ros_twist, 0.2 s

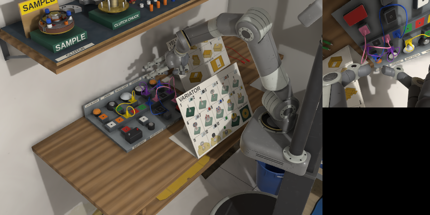R 626 -91 1060, 39 -18 -90, 70 70 16, 22, tips 0 -24 158, 30 125 157, 0 22 160, -30 125 157. Base. Camera -122 1311 2116, 39 -68 -63, -87 -49 -1

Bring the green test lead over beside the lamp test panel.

twist: {linear: {x: -0.127, y: -0.092, z: 0.033}, angular: {x: 0.26, y: 0.00, z: -0.72}}
gripper: {position: 0.022}
thumb: {thumb_x: 0.000, thumb_y: 0.000, thumb_z: 0.000}
index: {index_x: 0.000, index_y: 0.000, index_z: 0.000}
middle: {middle_x: 0.000, middle_y: 0.000, middle_z: 0.000}
ring: {ring_x: 0.000, ring_y: 0.000, ring_z: 0.000}
cmd_vel: {linear: {x: 0.000, y: 0.000}, angular: {z: 0.00}}
